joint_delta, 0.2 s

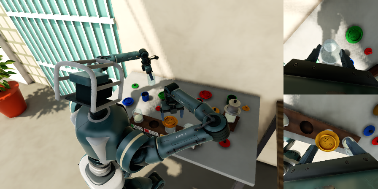R joints 116 40 -106 119 -72 82 23, 370 -130 160, -1 -1 -100, 79 -61 0, 96. L joints 104 38 -110 67 -74 74 -10, 606 270 128, 15 -10 -98, -58 -81 -1, 61. Torso joints 326. Base. Camera -143 -558 964, 45 59 -67, 72 -69 -13

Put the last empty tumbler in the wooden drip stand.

R494507499442500518454500 L543521498630490505622492 B500500500
